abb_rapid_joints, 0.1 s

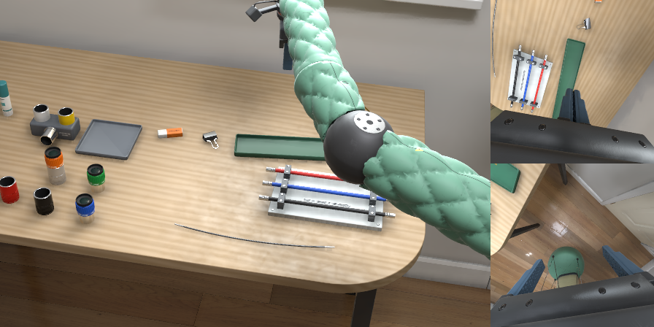R joints 96 58 -82 127 -80 98 -110, 600 -230 216, 0 0 -100, 0 -100 0, 110. L joints 101 20 -93 56 97 -94 82, 1023 128 249, 3 -2 -100, 71 -70 3, 2. Torso joints 564. Camera 26 1165 1140, 57 -52 -64, -66 -75 2
T_ROB_R: MoveAbsJ [95.6,57.6,-81.7,127.2,-80.1,98.5,-109.5], vmax, fine, tool0;
T_ROB_R: g_MoveTo 110.0;
T_ROB_L: MoveAbsJ [100.7,20.5,-93.0,56.5,97.3,-93.6,81.7], vmax, fine, tool0;
T_ROB_L: g_MoveTo 2.0;
Set_torso [564.4];

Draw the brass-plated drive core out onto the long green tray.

T_ROB_R: MoveAbsJ [95.6,57.7,-81.7,127.2,-80.1,98.5,-109.5], vmax, fine, tool0;
T_ROB_L: MoveAbsJ [100.3,20.5,-92.8,56.8,97.3,-93.4,81.9], vmax, fine, tool0;
T_ROB_L: g_MoveTo 0.0;
